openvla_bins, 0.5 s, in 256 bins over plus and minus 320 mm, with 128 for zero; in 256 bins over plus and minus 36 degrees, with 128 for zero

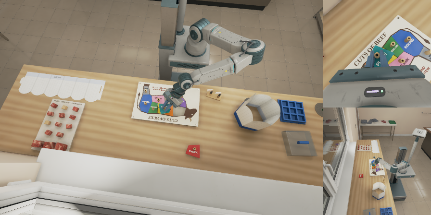R 20 6 931, -47 64 61, -64 -72 26, 14. Base. Camera 1827, 0 -34 -94

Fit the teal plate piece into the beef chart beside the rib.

139 106 139 127 136 150 0 128 128 128
